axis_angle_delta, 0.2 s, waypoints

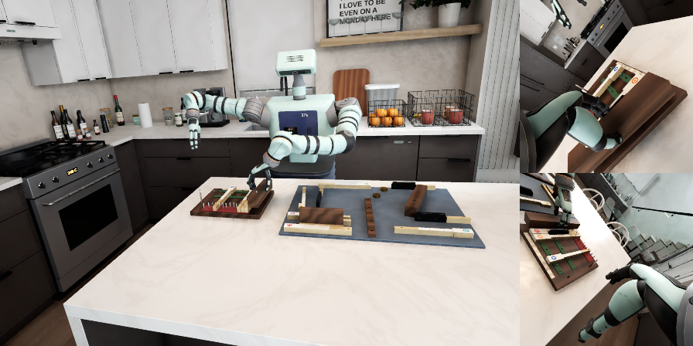R 408 -392 1121, 0 0 -100, 97 25 0, 81, tips 13 -10 103, 20 89 104, 5 90 105. L 553 -73 985, 4 1 -100, 0 100 1, 31, tips 13 -18 104, 20 -61 106, 5 -61 105. Base. Camera 1667 286 1450, -90 -29 -33, -28 96 -8

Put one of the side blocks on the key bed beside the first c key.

right position: 0.0 0.0 0.0; thumb: 0.0 0.0 -0.1; index: 0.0 0.0 0.0; middle: 0.0 0.0 0.0
left position: 0.1 0.0 0.3; rotation: -0.42 0.79 0.45 1.7; gripper: 1.6; thumb: 0.1 -1.5 -0.4; index: -0.1 0.8 -0.1; middle: 0.0 0.7 -0.2
base: 0.0 0.0 0.0
